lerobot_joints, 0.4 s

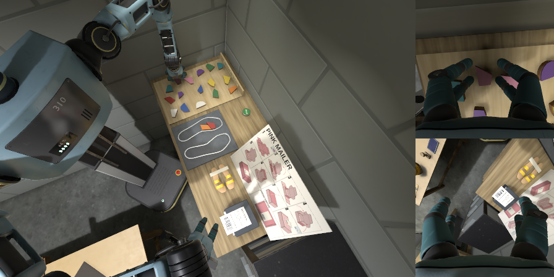R joints 77 23 -70 74 -106 100 138, 551 -113 358, 0 0 -100, 0 100 0, 112, tips 19 -66 131, 19 66 131, -19 66 131, -19 -66 131. L joints 36 91 -127 96 34 -23 -79, 10 568 48, -24 24 -94, 71 71 0, 40, tips 19 28 131, 19 -28 131, -19 -28 131, -19 28 131. Torso joints 916. Base. Camera 561 -11 975, -20 30 -93, 89 45 -5
{"right_j1.pos": 76.5, "right_j2.pos": 22.9, "right_j3.pos": -70.0, "right_j4.pos": 74.3, "right_j5.pos": -106.1, "right_j6.pos": 100.4, "right_j7.pos": 137.7, "right_grip.pos": 100, "right_thumb_x.pos": 18.6, "right_thumb_y.pos": -65.9, "right_thumb_z.pos": 131.2, "right_index_x.pos": 18.6, "right_index_y.pos": 65.7, "right_index_z.pos": 131.2, "right_middle_x.pos": -18.6, "right_middle_y.pos": 65.7, "right_middle_z.pos": 131.2, "right_ring_x.pos": -18.6, "right_ring_y.pos": -65.7, "right_ring_z.pos": 131.2, "left_j1.pos": 36.5, "left_j2.pos": 91.3, "left_j3.pos": -127.4, "left_j4.pos": 95.9, "left_j5.pos": 33.5, "left_j6.pos": -23.1, "left_j7.pos": -78.7, "left_grip.pos": 36, "left_thumb_x.pos": 18.6, "left_thumb_y.pos": 28.2, "left_thumb_z.pos": 131.2, "left_index_x.pos": 18.6, "left_index_y.pos": -28.0, "left_index_z.pos": 130.6, "left_middle_x.pos": -18.6, "left_middle_y.pos": -28.3, "left_middle_z.pos": 131.0, "left_ring_x.pos": -18.6, "left_ring_y.pos": 28.2, "left_ring_z.pos": 131.1, "t1.pos": 915.8, "forward.pos": 0.0, "left.pos": 0.0, "turn_left.pos": 0.0}

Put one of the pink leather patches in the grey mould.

{"right_j1.pos": 76.5, "right_j2.pos": 22.9, "right_j3.pos": -70.0, "right_j4.pos": 74.4, "right_j5.pos": -106.1, "right_j6.pos": 100.4, "right_j7.pos": 137.8, "right_grip.pos": 100, "right_thumb_x.pos": 18.6, "right_thumb_y.pos": -65.8, "right_thumb_z.pos": 131.2, "right_index_x.pos": 18.6, "right_index_y.pos": 65.7, "right_index_z.pos": 131.2, "right_middle_x.pos": -18.6, "right_middle_y.pos": 65.7, "right_middle_z.pos": 131.2, "right_ring_x.pos": -18.6, "right_ring_y.pos": -65.7, "right_ring_z.pos": 131.2, "left_j1.pos": 35.1, "left_j2.pos": 87.2, "left_j3.pos": -128.0, "left_j4.pos": 92.5, "left_j5.pos": 31.7, "left_j6.pos": -21.9, "left_j7.pos": -74.2, "left_grip.pos": 23, "left_thumb_x.pos": 18.6, "left_thumb_y.pos": 19.9, "left_thumb_z.pos": 131.2, "left_index_x.pos": 18.6, "left_index_y.pos": -20.5, "left_index_z.pos": 130.7, "left_middle_x.pos": -18.6, "left_middle_y.pos": -19.4, "left_middle_z.pos": 131.0, "left_ring_x.pos": -18.6, "left_ring_y.pos": 20.3, "left_ring_z.pos": 131.1, "t1.pos": 915.8, "forward.pos": 0.1, "left.pos": -0.1, "turn_left.pos": 0.0}
